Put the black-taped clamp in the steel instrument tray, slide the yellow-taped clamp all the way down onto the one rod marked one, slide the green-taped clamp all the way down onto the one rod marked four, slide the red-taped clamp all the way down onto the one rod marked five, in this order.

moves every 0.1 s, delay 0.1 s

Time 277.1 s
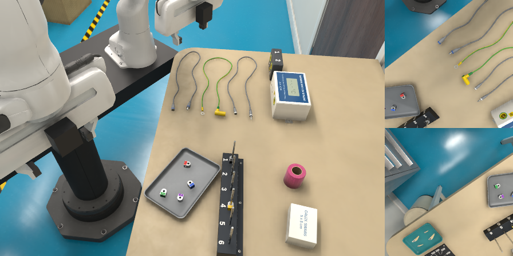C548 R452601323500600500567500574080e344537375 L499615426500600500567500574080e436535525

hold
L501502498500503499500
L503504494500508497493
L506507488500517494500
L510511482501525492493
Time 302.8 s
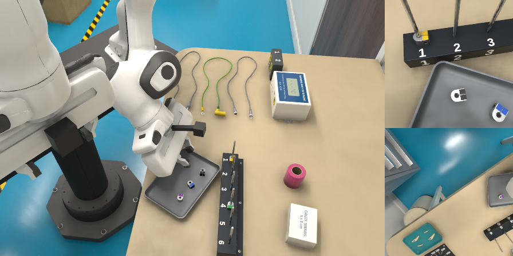C548 R452601323500600500567500574080e344537375 L498672375559579483473500404029e466554469

L501518501500498500500e507510491
L500520500
L500515500
L499506500500500500500
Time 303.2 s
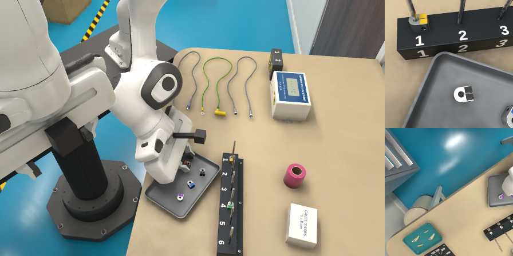C548 R452601323500600500567500574080e344537375 L499680375560579485475500403029e468557465

hold
hold
L500500500500500500472
hold
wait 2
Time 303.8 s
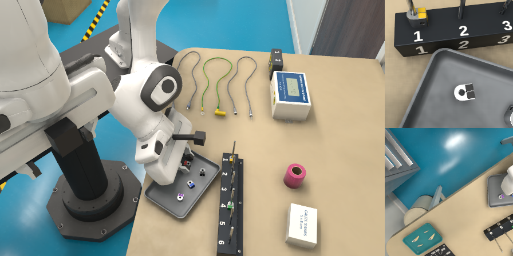C548 R452601323500600500567500574080e344537375 L498681375560579485475500403029e468558464

hold
hold
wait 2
L500492500
L501483498
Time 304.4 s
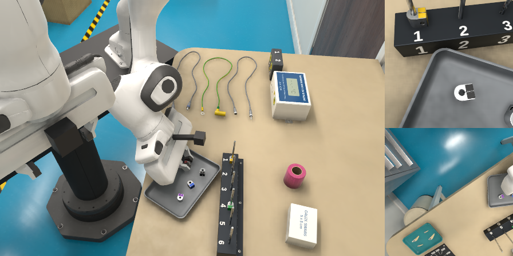C548 R452601323500600500567500574080e344537375 L498681375560579485475500403014e468558464

L505473489500499500500
L511468480501498500500
L517469469500497500500
L521475462499496500500
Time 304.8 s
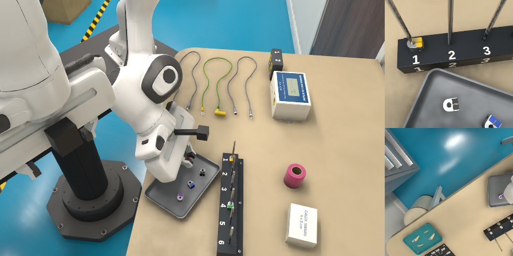C548 R452601323500600500567500574080e344537375 L501670370560579486476501403014e467555467

L523480458499496500500
L523479457499496499500
L523479458499496499500
L522480458499497499500
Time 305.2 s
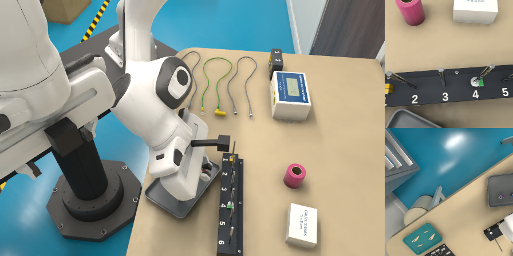C548 R452601323500600500567500574080e344537375 L511660353560579490483501401014e470562461

L522483459499497499500
L520489461499497499500
L513500474499498499500
L506510488
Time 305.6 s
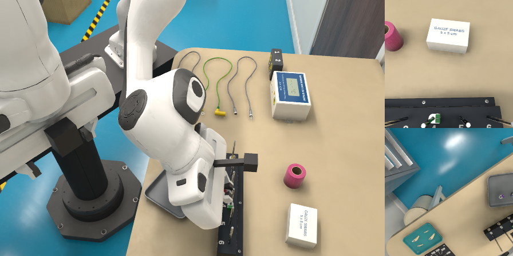C548 R452601323500600500567500574080e344537375 L521652335560580494489501401014e473577451

L502509496499500498500
R500500500
hold
L500500500
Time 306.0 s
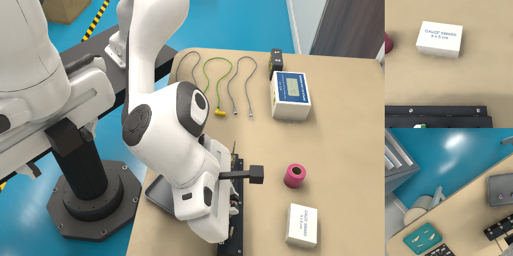C548 R452601323500600500567500574080e344537375 L523655332561579494490500401014e473582448

L500501500500500500504
L500503500
L500505500
L500506500
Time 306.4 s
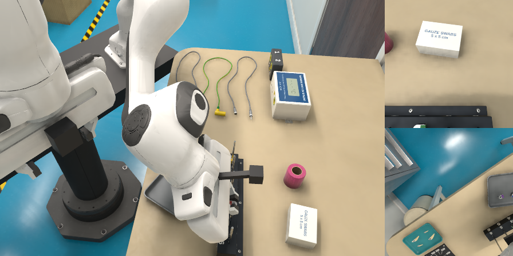C548 R452601323500600500567500574080e344537375 L523655332561579493490500401014e473582448

L499506500
hold
hold
hold
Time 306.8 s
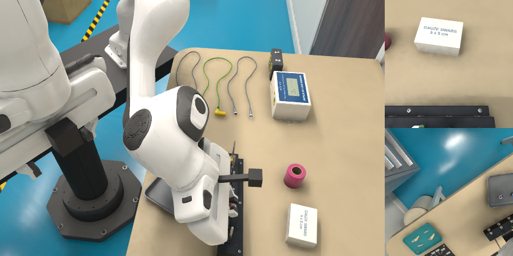C548 R452601323500600500567500574080e344537375 L523657332562578493489500401014e473583448

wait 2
L500507500
L500515500
L500521500
L500520500
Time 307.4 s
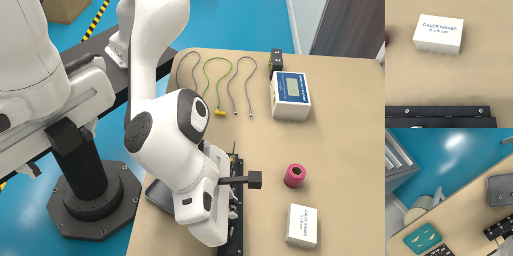C548 R452601323500600500567500574080e344537375 L523661332562579493489500401014e473584447

L500520500
L500520500
L500519500
L500518500
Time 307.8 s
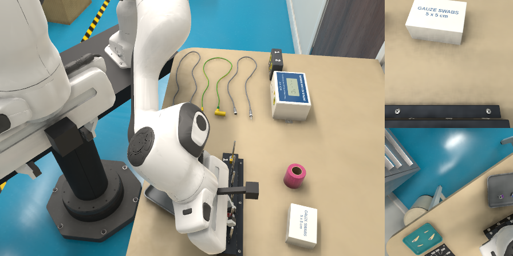C548 R452601323500600500567500574080e344537375 L523670332561579494490500401014e473589446

L500514500
L500507500500500500513
L500502500
hold
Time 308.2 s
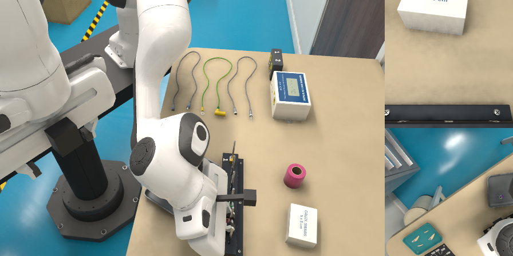C548 R452601323500600500567500574080e344537375 L523676331562579493489500401014e474593444

hold
hold
hold
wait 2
L496495500
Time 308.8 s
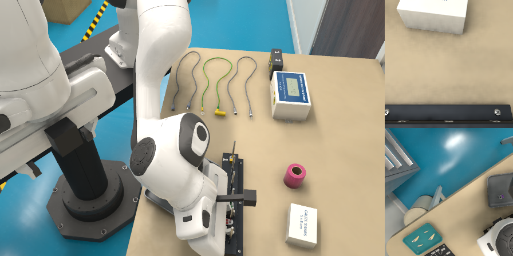C548 R452601323500600500567500574080e344537375 L523676332561579493489500401027e474593444

L492489501
L484479501
L479473503
L476465502
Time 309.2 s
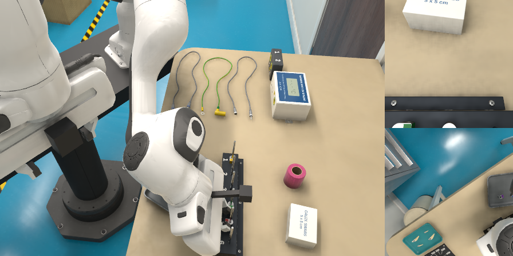C548 R452601323500600500567500574080e344537375 L519671332561579493489500401027e472588445

L479464503
L487476502
L496492501
hold
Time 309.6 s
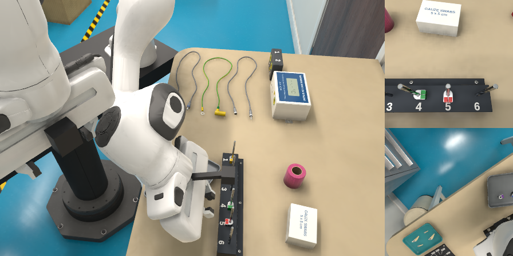C548 R452600323500600500567500574080e344537375 L510657333562578493489499401027e468578449

hold
hold
hold
L499498504
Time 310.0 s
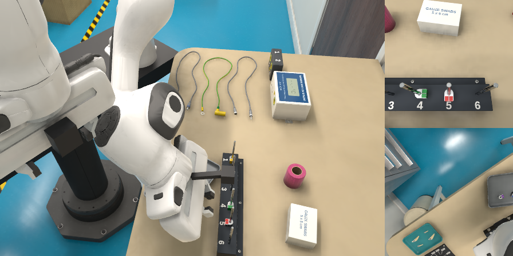C548 R452601323500600500567500574080e344537375 L510657333561579493489500401027e468578449

L498494509
L498488516
L497485523
L497483527
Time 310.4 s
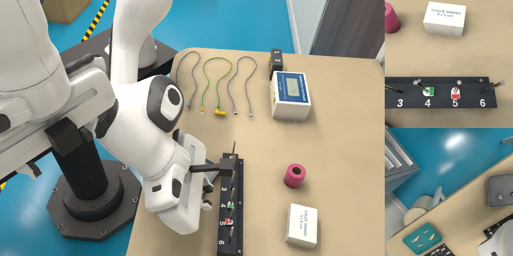C548 R452601323500600500567500574080e344537375 L509655337562578493489500401027e468573452

L496484525
L498488519
L499493512
hold
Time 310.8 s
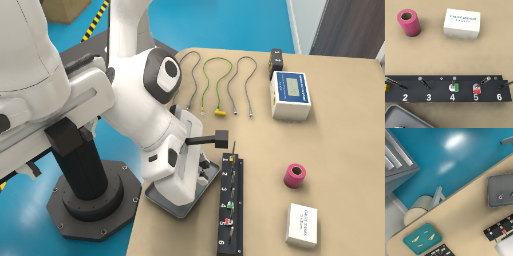C548 R452601323500600500567500574080e344537375 L508648347562578493489499401027e467561460

hold
L500501500
hold
hold
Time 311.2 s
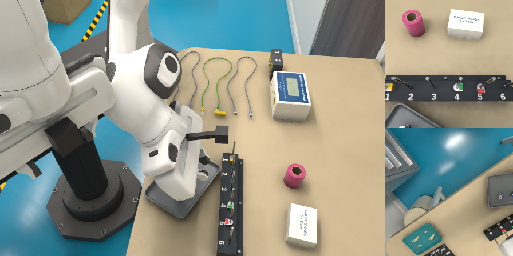C548 R452601323500600500567500574080e344537375 L508647349561579493489500401027e467560461

L500500500
hold
hold
hold
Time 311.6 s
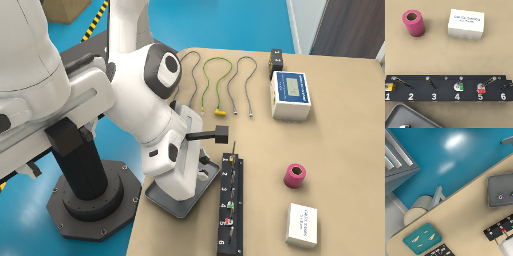C548 R452601323500600500567500574080e344537375 L508647349561579493489500401027e467560461

hold
hold
hold
hold
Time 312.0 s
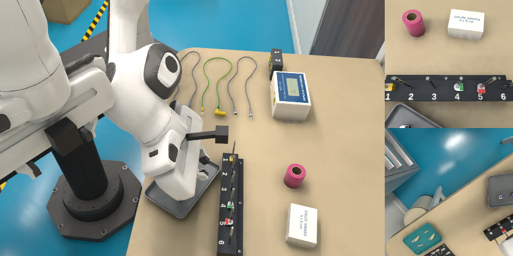C548 R452601323500600500567500574080e344537375 L508647349561579493489500401027e467560461

done
